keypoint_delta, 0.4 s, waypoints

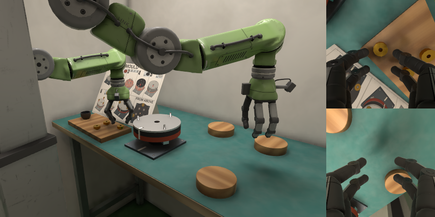R 268 266 629, 0 100 0, 3 0 -100, 49, tips 18 -33 147, 18 33 146, -18 33 147, -18 -32 147. L -191 348 950, 0 100 0, -100 0 -9, 41, tips 18 29 146, 18 -29 147, -18 -29 147, -18 29 147. Base. Camera 406, -1 30 95, 100 2 0

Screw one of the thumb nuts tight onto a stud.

R500500500500500505500500496i500500500m500500500r500500500 L500522500t500501501i500500500m500500500r500500500 B500500500
